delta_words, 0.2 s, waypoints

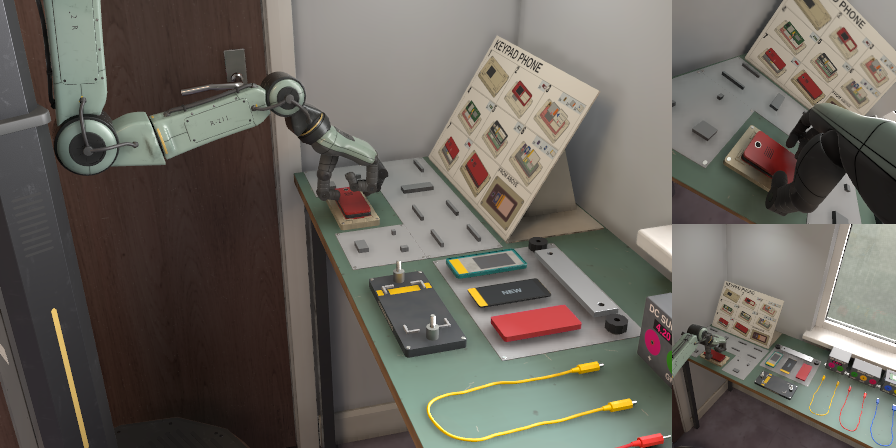R 6 640 1371, 0 100 0, 98 0 22, 26, tips 22 25 129, 22 88 131, 8 52 89, -13 49 79. Camera 667, -2 45 89, 100 4 0

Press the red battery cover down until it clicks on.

R down 1 close 11t501509500i501495500m500500499r500500500
